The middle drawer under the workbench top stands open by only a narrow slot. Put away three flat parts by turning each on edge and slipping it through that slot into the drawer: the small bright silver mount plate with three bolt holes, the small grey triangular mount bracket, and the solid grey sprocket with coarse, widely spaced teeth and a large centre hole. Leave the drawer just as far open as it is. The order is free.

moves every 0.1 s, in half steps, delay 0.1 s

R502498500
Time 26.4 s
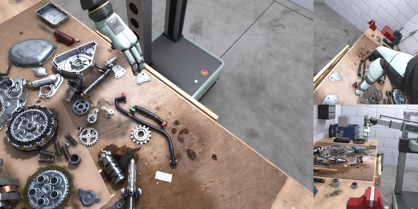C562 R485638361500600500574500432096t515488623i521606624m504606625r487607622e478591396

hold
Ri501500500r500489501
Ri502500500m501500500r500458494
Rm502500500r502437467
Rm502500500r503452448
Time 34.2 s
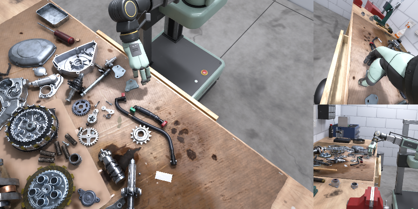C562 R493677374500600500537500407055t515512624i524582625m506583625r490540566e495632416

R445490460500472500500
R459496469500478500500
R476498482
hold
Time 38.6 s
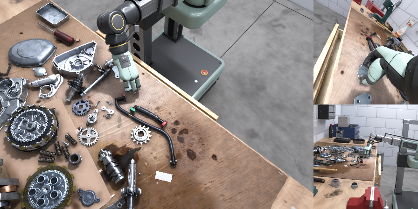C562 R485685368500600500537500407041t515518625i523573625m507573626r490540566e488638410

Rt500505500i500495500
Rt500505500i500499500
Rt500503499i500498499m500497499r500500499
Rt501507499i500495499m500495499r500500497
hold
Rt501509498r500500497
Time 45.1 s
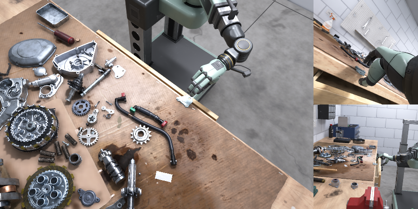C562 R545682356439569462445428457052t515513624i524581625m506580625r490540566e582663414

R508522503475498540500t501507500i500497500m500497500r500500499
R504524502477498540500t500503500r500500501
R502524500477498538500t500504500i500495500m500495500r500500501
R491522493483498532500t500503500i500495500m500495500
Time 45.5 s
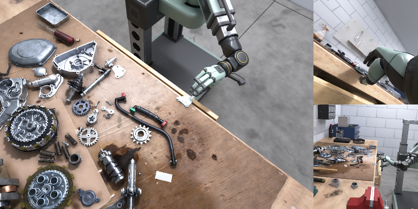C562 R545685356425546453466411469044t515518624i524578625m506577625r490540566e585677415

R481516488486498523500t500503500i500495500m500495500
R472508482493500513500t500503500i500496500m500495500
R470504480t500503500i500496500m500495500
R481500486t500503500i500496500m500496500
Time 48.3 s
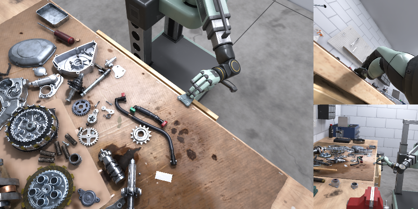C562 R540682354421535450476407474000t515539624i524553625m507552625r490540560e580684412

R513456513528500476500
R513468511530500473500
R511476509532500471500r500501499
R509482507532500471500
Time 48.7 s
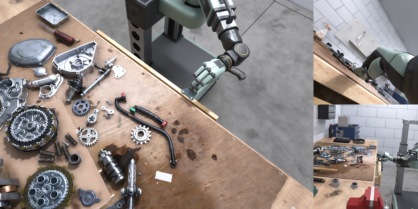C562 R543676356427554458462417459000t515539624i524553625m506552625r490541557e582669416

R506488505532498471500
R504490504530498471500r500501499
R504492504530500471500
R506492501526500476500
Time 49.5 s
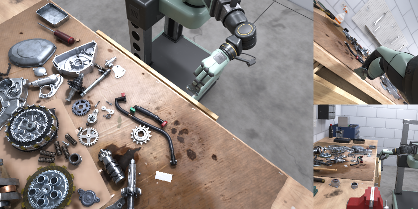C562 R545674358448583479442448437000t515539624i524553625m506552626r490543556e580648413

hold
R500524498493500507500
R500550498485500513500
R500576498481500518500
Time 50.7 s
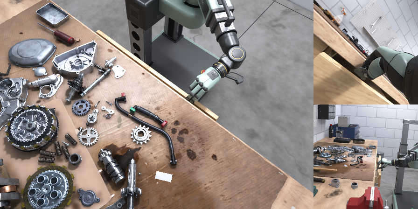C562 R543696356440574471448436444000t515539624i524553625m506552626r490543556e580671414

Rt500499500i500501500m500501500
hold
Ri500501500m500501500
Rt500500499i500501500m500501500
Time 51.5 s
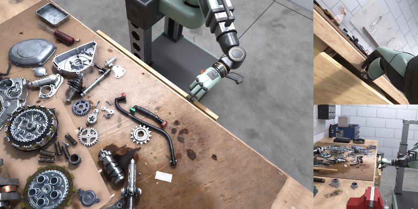C562 R543696356440574471448436444009t515534624i524559625m506558626r490542558e580671414

Rr500499505
Rr500499505
hold
hold
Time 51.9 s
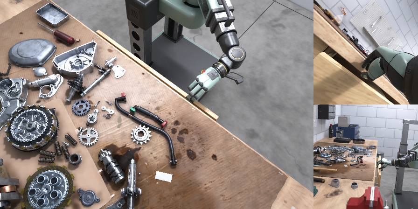C562 R543696356440574471448436444012t515533625i524561625m506560626r490540565e580671414

R502478502
R502454504
R489430511502498496500
R469418519505498490500t500499500i500501500m500501500
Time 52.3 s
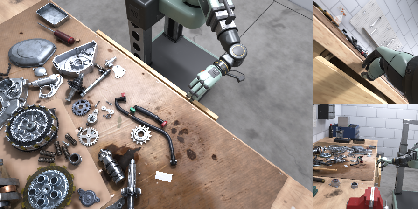C562 R543691357440574471448436443012t515533625i524561625m506560626r490541566e580668414

R440418527510498481500t500495500i500505500m500505500
R416426533514498475500t500492500i500508500m500508500
R399438537516498471500t500490500i500510500m500510500
R391444539516498471500t500489500i500510500m500511500
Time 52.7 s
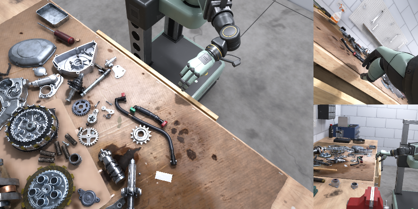C562 R532678362450583476441447439025t515527625i524567625m506567626r490541566e572653418

R389454539516498471500t500489500i500511500m500511500
R385464540516498471500t500489500i500510500m500510500
R383476540514498473500
R383486540514498475500
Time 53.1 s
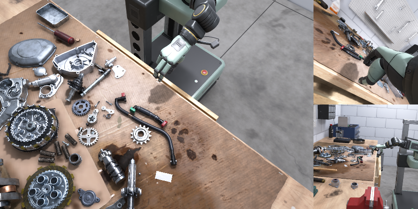C562 R513671369467593483434465434052t515514625i524580625m506580626r490541566e552640422

R383496542514498477500
R383504542514498477500
R381508542512500477500
R383510542512500477500
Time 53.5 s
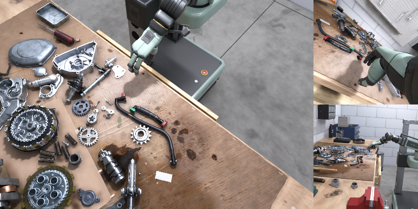C562 R492671377482598491431481430055t515511625i524582625m506582626r490541566e531633425

R389512539512500479500
R397510537510498481500
R414508529509498485500
R436506523507500487500
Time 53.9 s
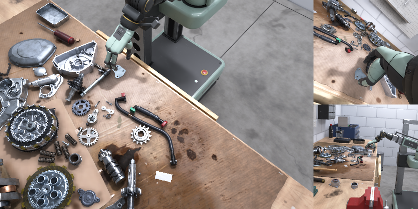C562 R473673384496600497430495429055t515511625i524582625m506582626r490541566e510630427

R463504513505500494500
R484500505
hold
hold
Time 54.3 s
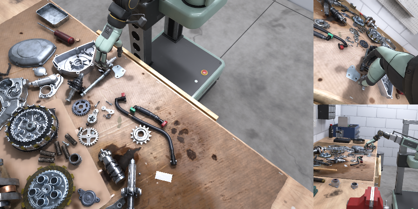C562 R467674387500600500430500429055t515511625i524582625m506582626r490541566e500629427

hold
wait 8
R515508489500498500500
R526518478
R534530471500496500500
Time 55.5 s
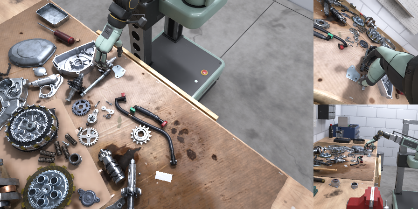C562 R467674386500600500430500429055t515511625i524582625m506582626r490541566e500630427

R534536471500494500500
R524540478
R515538487
R506530496
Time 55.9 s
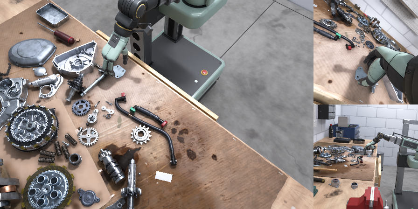C562 R472680382500600500432500427055t515511625i524582625m506582626r490541566e504634423

R504520500
R502510500
hold
hold
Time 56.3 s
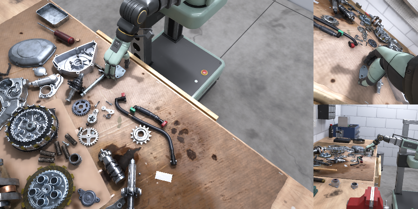C562 R473684381500600500432500427055t515511625i524582625m506582626r490541566e505638423

hold
Rt500506500i500496500m500496500
Rt500507500i500495500m500494500
Rt500506500i500495500
Rt500505500i500495500m500494500
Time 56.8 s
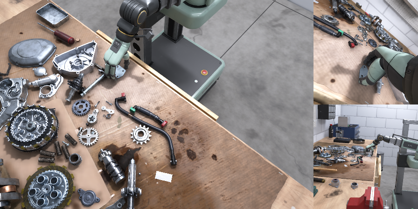C562 R473685381500600500432500427048t515516625i524578625m506579626r490541566e504638423

Rt500504500i500495500m500494500
Rt500504500i500495500m500494500
Rt500504500i500495500m500500499
Rt500505500i500495500
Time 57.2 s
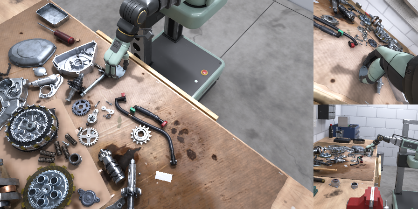C562 R473684381500600500432500427037t515521625i524572625m506573626r490541566e504638423

Rt500505500i500495500
Rt500502499i500499500m500499500
Rt500507498i499497499m500496499r500500499
Rt500508498i499496499m500496499r500500497
hold
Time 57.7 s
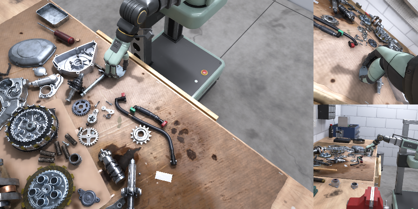C562 R473684381500600500432500427034t515522625i524569626m506573625r490541565e504638423

Rr500500497
Rt501506499i499497499r500500497
hold
Rr500501498
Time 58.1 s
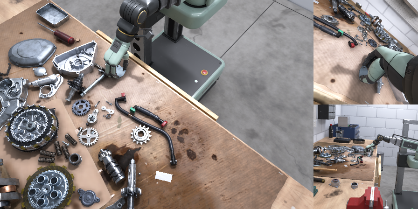C562 R473684381500600500432500427034t515522624i524570625m506573625r490541560e504638423

Rm500497500
R508500497
R518500495
R531500487500506500500
R543500480500514500500t501507499m500497499
R550500472500526500500
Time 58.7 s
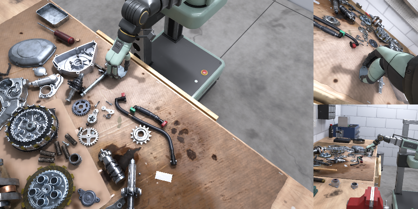C562 R475684380500600500432500427034t514522624i524570625m506573626r490542559e507638423

R553500467500534500500
R553500465500540500500
R553500465500542500500t501508499m500496499r500500499
R551500466500542500500
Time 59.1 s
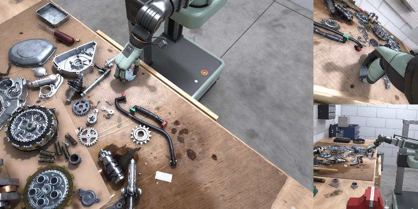C562 R484684375500600500419500441034t514522624i524570625m506573625r490542559e516638416

R551500466500542500500r500501498
R551500468500542500500
R551500468500542500500
R551500468500542500500
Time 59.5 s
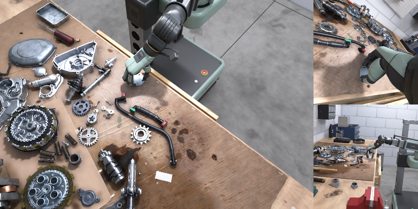C562 R493684370500600500407500464034t513522625i524570625m506573626r490542557e526638406

R549500468500544500500
R549500468500544500500
R549500468500542500500
R551500468500542500500
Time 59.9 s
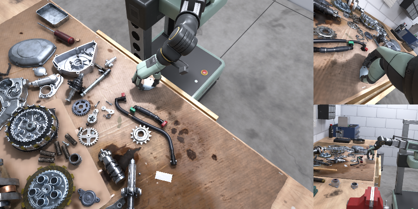C562 R501684364500600500401500489034t513523625i524570625m506573626r490543557e535638395

R551500468500542500500
R552500470500542500500
R550500470502542500500
R548500472502540500500
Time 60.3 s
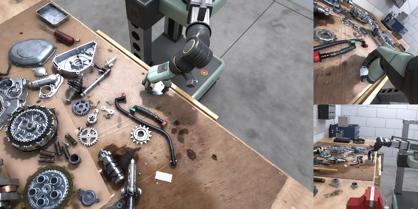C562 R510684359499600500401500515034t513523625i524570625m506573626r490543557e543638383

R542500474500536500500
R534500479500530500500
R527500484500522500500
R517500489500514500500
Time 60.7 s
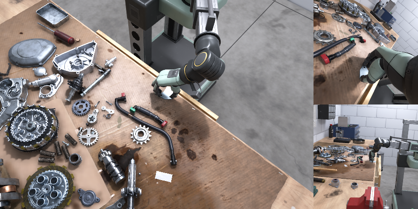C562 R517684354499600500407499537034t513523625i524570625m506573626r490543557e548637372

R510500495
hold
hold
hold
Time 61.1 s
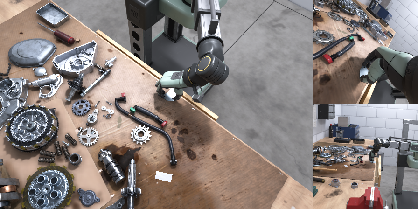C562 R520684353500600500410500543034t513523625i524570625m506573626r490543557e549637369

R506500505500504500500
R513500511500506500500
R517500515500508500500
R517500513500508500500
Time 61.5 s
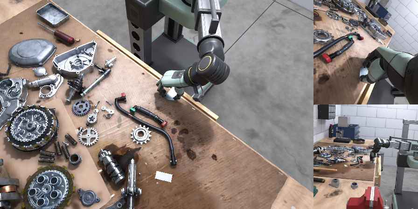C562 R521684354500600500411500545034t514523625i524570625m506573626r490543557e550637370

R513500509
hold
Rt501504499i500499500m500498499r500499502
Rt501497500i500505500m500503500r500499505
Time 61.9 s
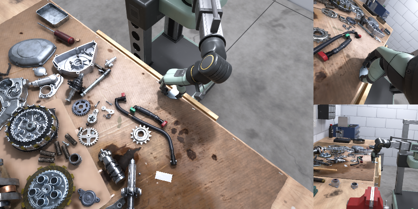C562 R523684356500600500412500548034t514523625i524570625m506573626r490543557e551637371

Rt500492500i500509500m500506500r500499505
Rt500491500r500499506
Rt500492500
Rt500497500r500499503
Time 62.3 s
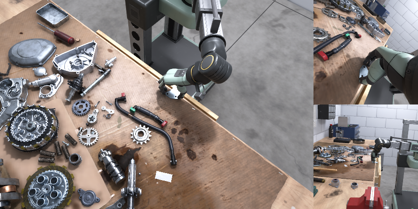C562 R523685356500600500412500547048t515515625i524578625m506579626r490541564e551637371

hold
Rt500501500
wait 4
R500500500
hold
hold
R502488500500494500500
R502476502500488500500
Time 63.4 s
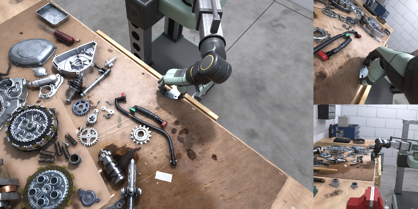C562 R522685356500600500412500547050t515514624i524579625m506579626r490540566e551638371

R502474502500476500500
R502478504500468500500
R504484504502460500500
R506486503500456502500
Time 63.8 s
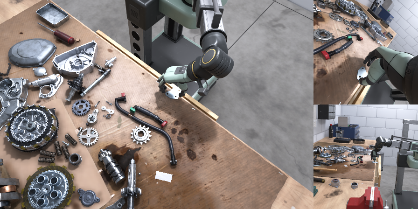C562 R523681356500600500407500537050t515514624i524579625m506579626r490540566e552635374

R508488503501454508500
R511490507499456514500
R517494509500460522500
R521498510500466528500
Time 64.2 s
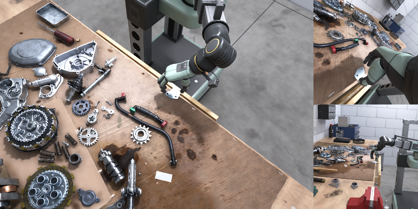C562 R524679357496600500401496510050t515514624i524579625m506579626r490540566e555634382

R525502512499470534500
R525504514499474536500
R527506514497476538500
R527506514497478540500
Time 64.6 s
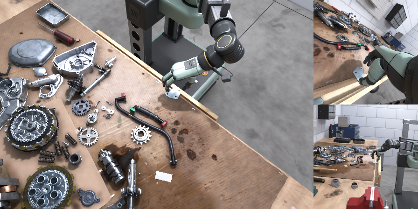C562 R527679359478597498403478491050t515514624i524579625m506579626r490540566e564639391

R527508514496480543500
R527508514496480543500
R527510514496480543500
R527510514496480543500
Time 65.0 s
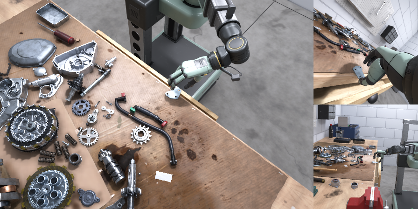C562 R530680361455589491414454480050t515514624i524579625m506579626r490540566e574649399

R525512514496482543500
R523512512496484543500t500502500i500498500m500498500
R519514510496486543500t500504500r500500499
R517516509494486543500t501507499i500497500m500497499r500500497
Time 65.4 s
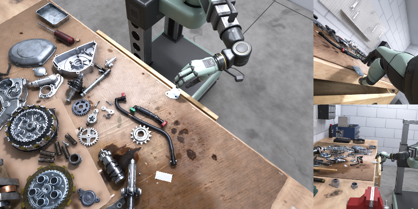C562 R534682363434574483432433472049t515515625i524579625m506579626r490540566e580661408

R513520507494490545500t500502500m500497500r500501500
R510522505492492545500t500502500i500498500m500498500r500500501
R506524501490494545500t500505499i500496499m500496499r500500499
R502524500490494543500t500502500i500497500m500498500r500500501
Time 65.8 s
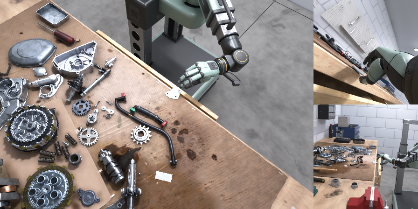C562 R536684365418553476454416471041t515519624i524576625m506575625r490540565e583675412

R490522495491496535500t500503500i500496500m500496500
R479516492494498525500i500499500m500499500r500500501
R469508489497500514500t500499500
R467504489499500506500t500502500i500497500m500497500
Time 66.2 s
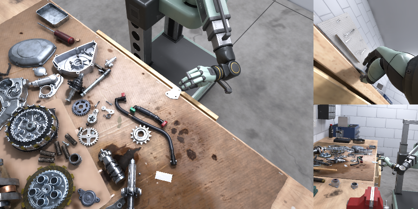C562 R534687364410531471475406475033t515523624i524571625m506571625r490540566e581688412

R477500490t500501500i500499500m500499500
R488500495t500506499i500498500m500498500r500500498
Rt500501500i500499500m500499500r500500501
Rr500500501
